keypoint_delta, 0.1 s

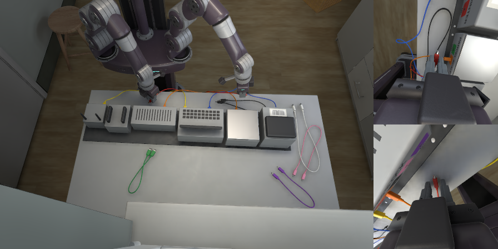R -202 1116 647, 0 100 0, -78 0 62, 25. L 238 1018 610, 17 99 -2, -9 0 -100, 10. Base. Camera 1139, -2 91 41, 100 2 0

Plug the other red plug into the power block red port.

R500505501500500499500500499 L500500500500500505500500495 B500500500
